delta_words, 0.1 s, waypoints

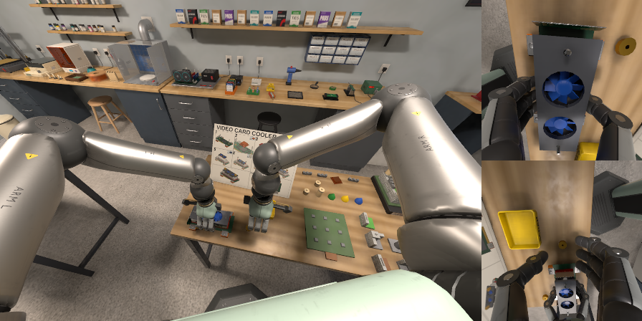R 66 584 259, -1 100 0, -20 -1 -98, 44, tips 0 -31 145, 23 29 146, 0 30 147, -23 30 146. L -127 667 298, -1 100 0, 20 0 98, 58, tips 0 39 144, 23 -38 147, 0 -37 147, -23 -37 147. Base. Head -10 46. Camera 703, 0 72 69, 100 0 0

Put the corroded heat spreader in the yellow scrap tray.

R right 0 open 1t500500500i500500500m500500500r500500500 L left 1 down 3 ccw 1 open 17t500510500i500491500m500491500r500491500 B500500500 E502500
